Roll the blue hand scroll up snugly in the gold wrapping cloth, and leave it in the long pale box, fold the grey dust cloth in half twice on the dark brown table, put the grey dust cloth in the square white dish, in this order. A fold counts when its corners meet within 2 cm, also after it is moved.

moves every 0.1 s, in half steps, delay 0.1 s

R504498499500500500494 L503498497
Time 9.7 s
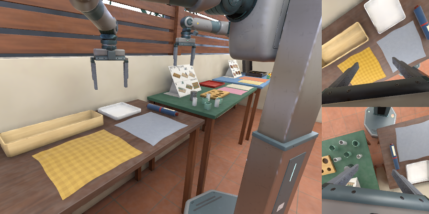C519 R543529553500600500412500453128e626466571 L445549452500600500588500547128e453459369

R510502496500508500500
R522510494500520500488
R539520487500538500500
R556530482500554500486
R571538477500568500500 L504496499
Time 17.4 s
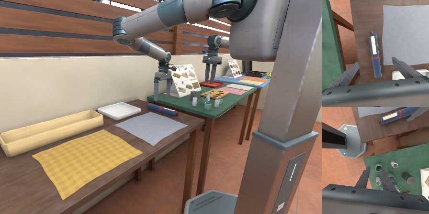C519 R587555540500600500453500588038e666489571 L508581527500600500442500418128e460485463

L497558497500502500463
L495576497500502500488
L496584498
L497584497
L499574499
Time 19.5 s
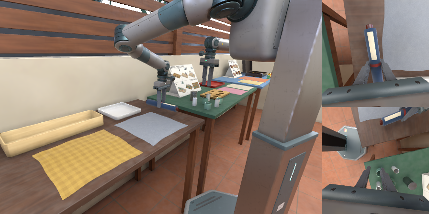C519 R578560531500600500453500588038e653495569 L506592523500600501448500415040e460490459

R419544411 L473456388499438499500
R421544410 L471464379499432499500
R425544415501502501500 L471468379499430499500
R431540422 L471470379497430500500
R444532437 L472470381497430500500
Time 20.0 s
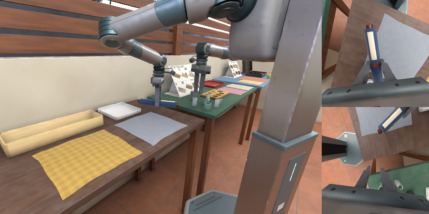C519 R562569514501600500454500589038e632505561 L500584500500600501492501400040e450487436

R459522454 L473470382499432501500
R478512472 L475470384500434500500
L476472391500438500500
R499502496 L480476408499448499500
L486480430497460500500
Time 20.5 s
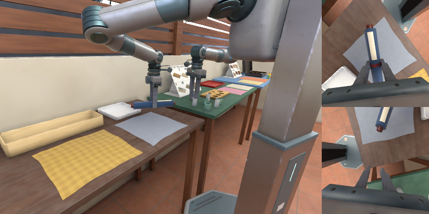C519 R556572508500600500454500589038e624508558 L494579477500600501536501407040e447483412

L493486458499476501500
L497492481499488501500
R503498500
hold
hold
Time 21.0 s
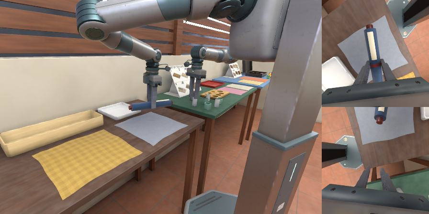C519 R556573508500600500454500589038e625508558 L492578472500600500546500411040e446481407

B500501501
B500507507
B500518518
B499531531
B499542543
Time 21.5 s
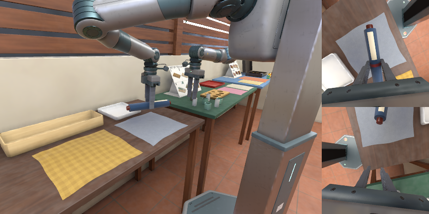C519 R548572503499600500450500586038e613508555 L486577464499600499550500414040e442481396

B498552553
B498558559
L502498496 B497560562
B497558561
B497554557
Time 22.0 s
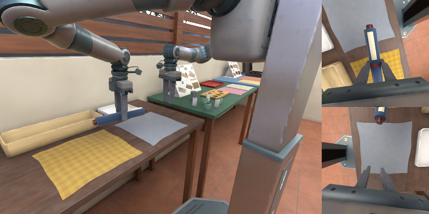C519 R507573471500600500433500574038e562508537 L455578420500600500567500426040e427481346

B498547549
B499538539
B500526527
B500512513
hold
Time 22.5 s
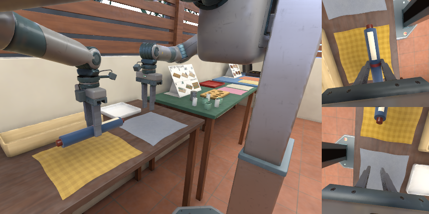C519 R488572449500600501424500566038e534508521 L442578392500600501576500434040e423481315

hold
hold
hold
hold
hold
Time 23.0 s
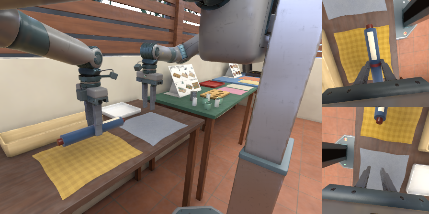C519 R489572450500600500425500566038e534508521 L443578393500600500575500434040e424481315

hold
hold
hold
hold
hold
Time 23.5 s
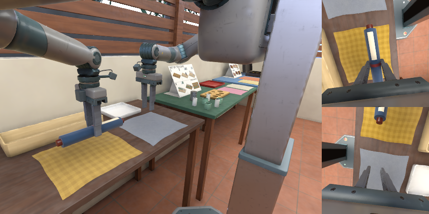C519 R489572450500600500425500566038e535508521 L443578393500600500575500434040e424481316

hold
R515508487 L504518499
R530522476 L504542499
R549538459 L506578498
R558548448 L503598497
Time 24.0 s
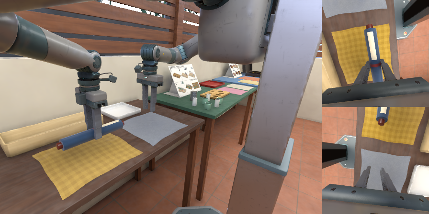C519 R492575447500600500425500566038e535511520 L443583393500600500575500434040e424484317

R556546448 L504604496
R547538456 L504592496
R530522474 L504574499
L503556500
L503534500
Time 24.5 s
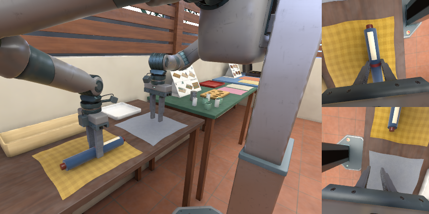C519 R500582439500600500425499566038e537518515 L443602392500600500575500434040e425493320

hold
L503502500
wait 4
L503496503
hold
hold
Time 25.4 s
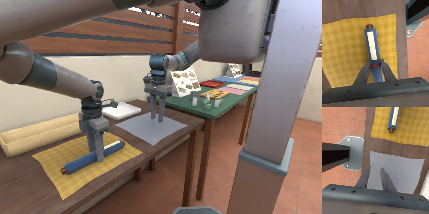C519 R500583439500600500425500566038e537518515 L443604392500600500575500434040e425494321

hold
L503496500500500500518
hold
hold
hold
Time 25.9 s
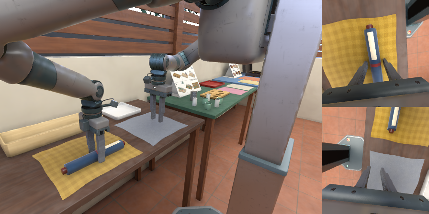C519 R500583439500600500425500566038e537518515 L443604392500600500575500434058e425494321

R501500499 L501496499
R499502493 L501482492
R494504484 L500464482500500500504
R485508468 L497442463
R476514449 L494430444500500500495
R462522427 L489442421
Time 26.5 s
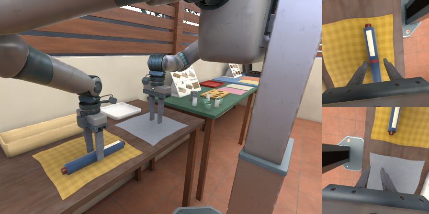C519 R498584435500600500425500566038e534519511 L442597388500600500575500434055e426489315

R452528409 L486466400500500500493
R444530397 L483488387
R441530394 L483500381500498500493
R443530396 L483504384
R448528405 L485504393499498501497
